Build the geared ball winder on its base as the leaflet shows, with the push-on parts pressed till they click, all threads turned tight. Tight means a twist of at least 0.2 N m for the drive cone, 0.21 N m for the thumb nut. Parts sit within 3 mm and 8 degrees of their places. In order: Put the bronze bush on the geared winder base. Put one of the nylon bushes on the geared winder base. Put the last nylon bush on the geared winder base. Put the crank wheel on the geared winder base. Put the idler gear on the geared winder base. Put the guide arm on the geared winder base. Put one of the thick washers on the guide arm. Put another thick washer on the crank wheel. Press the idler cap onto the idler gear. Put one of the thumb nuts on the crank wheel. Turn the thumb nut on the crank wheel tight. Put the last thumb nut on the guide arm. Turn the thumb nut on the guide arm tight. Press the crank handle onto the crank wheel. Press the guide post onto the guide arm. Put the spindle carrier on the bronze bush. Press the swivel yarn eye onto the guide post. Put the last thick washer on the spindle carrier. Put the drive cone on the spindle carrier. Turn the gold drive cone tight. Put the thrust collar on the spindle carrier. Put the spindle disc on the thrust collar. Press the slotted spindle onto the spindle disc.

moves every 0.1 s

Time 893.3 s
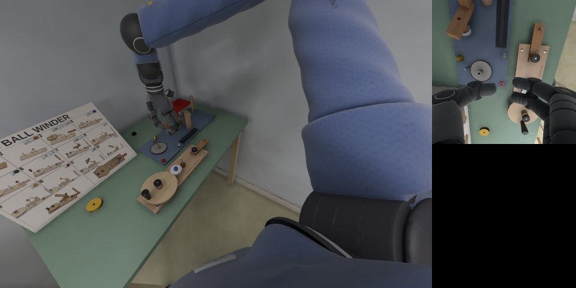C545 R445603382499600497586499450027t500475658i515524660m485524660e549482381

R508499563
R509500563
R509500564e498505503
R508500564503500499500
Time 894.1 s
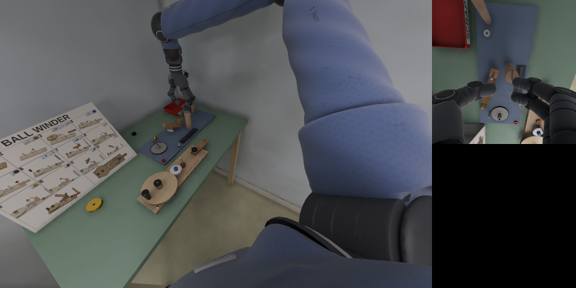C545 R454603437500600498586499450027t500475658i515524660m485524660e547488384

R508499562e477513505
R507499558e478523510
R507500553e476526511
R506500546
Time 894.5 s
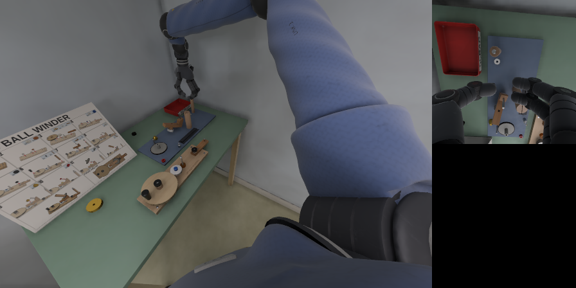C545 R457603461499600498586499449027t500475658i515524660m485524660e538495386

R505499539
R503498530503500499500
R502498523
R501499515
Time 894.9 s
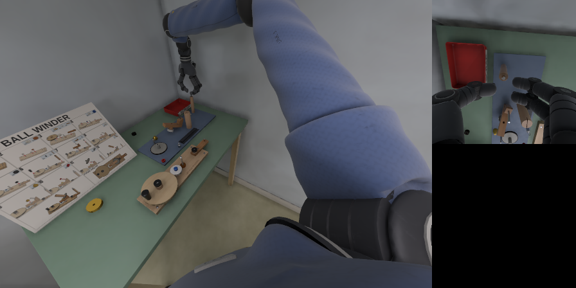C545 R459603473500600499586500449027t500475658i515524660m485524660e529499387

R501500509
R500499504
R499498500
hold
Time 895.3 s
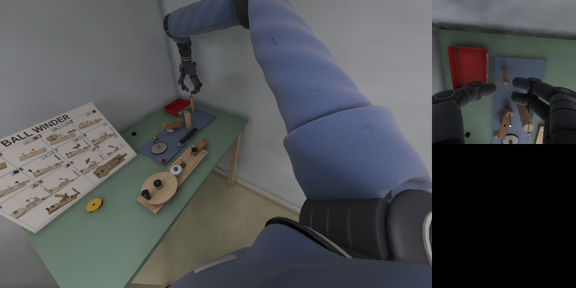C545 R459603476500600500586500449027t500475658i515524660m485524660e527500387

hold
hold
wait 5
R500505497
R500513497i500499501m500499500
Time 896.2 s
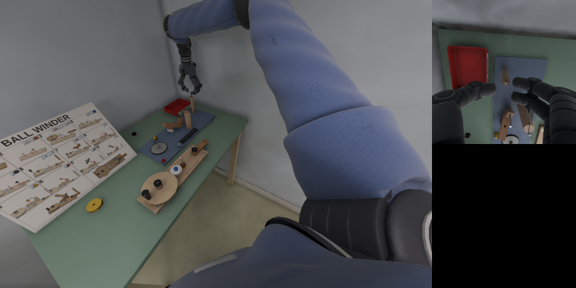C545 R459605475500600500586500449027t500475658i515524660m485524660e528501388

R501522497
R500526498i500499500
R500530498
R500531498e502531511
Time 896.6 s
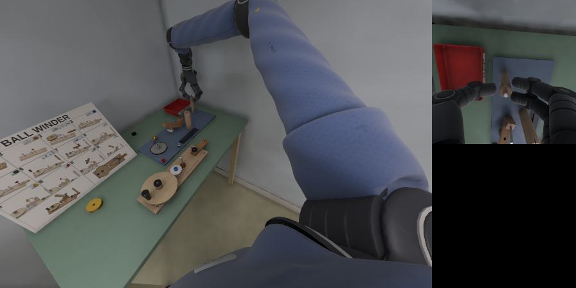C545 R459617475500600500586499449026t500475658i515523660m485523660e529506390

R500529498
R501524498
R499516498
R499510498
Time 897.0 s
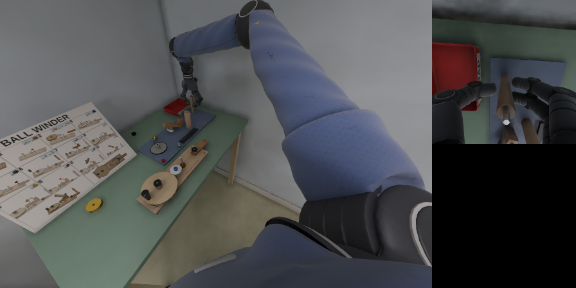C545 R459626475500600500586500449026t500475658i515523660m485523660e530514393

R500505498
hold
hold
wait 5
Rt500505501i500495500m500495500
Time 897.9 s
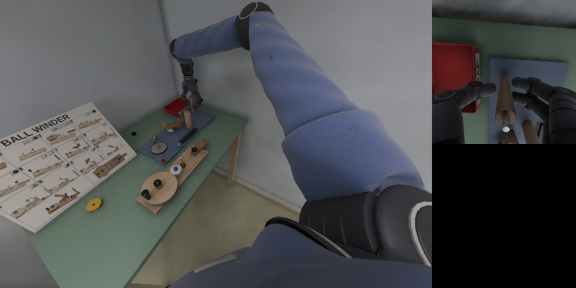C545 R459628475500600500586500449026t500475658i515523660m485523660e531515393

hold
Ri500495500m500495500
Rt500504500i500495500m500495500
Ri500495500m500495500
